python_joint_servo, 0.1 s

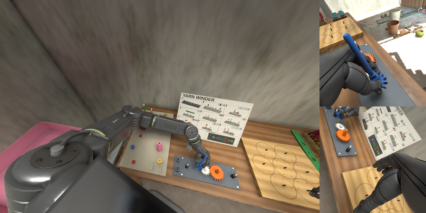R joints -30 77 23 94 111 -65 -65, 400 -463 208, 0 0 -100, 58 82 0, 81, tips 13 -10 103, 18 89 104, 3 90 105, -11 90 102, -24 88 86. L joints 56 22 -91 85 101 -47 -22, 374 -65 83, -47 -9 -88, -21 98 1, 10, tips 12 -26 104, 20 -47 105, 5 -51 105, -9 -36 47, -18 -35 43. Torso joints 808. Base. Camera 124 36 700, 61 34 -72, 49 -87 0
right.servo_j([-0.518, 1.338, 0.409, 1.639, 1.942, -1.141, -1.139])
right.gripper.move(0.081)
right.move_thumb(0.013, -0.010, 0.103)
right.move_index(0.018, 0.089, 0.104)
right.move_middle(0.003, 0.090, 0.105)
right.move_ring(-0.011, 0.090, 0.102)
right.move_little(-0.024, 0.088, 0.086)
left.servo_j([0.985, 0.380, -1.586, 1.483, 1.755, -0.816, -0.380])
left.gripper.move(0.010)
left.move_thumb(0.012, -0.026, 0.104)
left.move_index(0.020, -0.047, 0.105)
left.move_middle(0.005, -0.051, 0.105)
left.move_ring(-0.009, -0.036, 0.047)
left.move_little(-0.018, -0.035, 0.043)
torso.move(0.808)
base.move(0.000, 0.000, 0.000)

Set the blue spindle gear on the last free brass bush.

right.servo_j([-0.517, 1.338, 0.408, 1.639, 1.943, -1.141, -1.140])
left.servo_j([0.978, 0.373, -1.587, 1.473, 1.747, -0.804, -0.383])
left.gripper.move(0.000)
left.move_thumb(0.013, -0.037, 0.101)
left.move_index(0.019, -0.041, 0.103)
left.move_middle(0.005, -0.045, 0.103)
left.move_little(-0.018, -0.034, 0.043)
